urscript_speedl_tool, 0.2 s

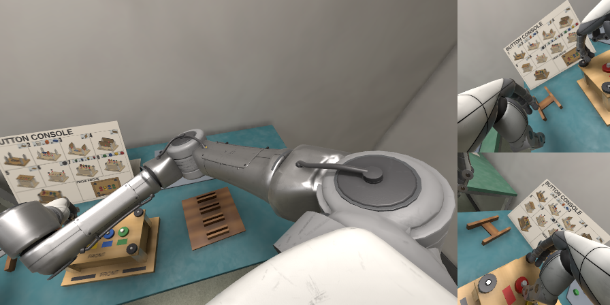R -452 558 216, 0 100 0, -62 0 79, 45, tips 13 19 134, 26 80 136, 7 80 135, -11 45 67. L -629 524 77, 0 100 0, 39 0 -92, 44, tips 14 -20 134, 25 -80 135, 6 -81 135, -10 -43 71. Base. Head -38 47. Camera 1517, 0 73 68, 100 0 0

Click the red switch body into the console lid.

speedl(in_tool([0.000, 0.062, 0.011, 0.00, 0.00, 0.00]), a=5) # right
rq_move(147) # right
set_thumb([0.001, 0.009, -0.001]) # right
set_index([0.000, 0.000, 0.000]) # right
set_middle([0.000, 0.000, 0.000]) # right
set_ring([0.000, -0.007, 0.008]) # right
speedl(in_tool([0.000, 0.000, 0.000, 0.00, 0.00, 0.00]), a=5) # left
rq_move(147) # left
set_thumb([0.000, 0.000, 0.000]) # left
set_index([0.000, 0.000, 0.000]) # left
set_middle([0.000, 0.000, 0.000]) # left
set_ring([0.000, 0.000, 0.000]) # left
set_base([0.000, 0.000, 0.00])
set_head([0.00, 0.00])
